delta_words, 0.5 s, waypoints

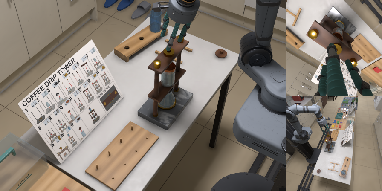R 102 987 1158, -18 97 15, 72 24 -65, 61. Base. Camera 1369, 0 74 67, 100 0 0

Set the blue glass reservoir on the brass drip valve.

R right 2 near 2 tipnear 9 tipright 11 open 27 B500500500
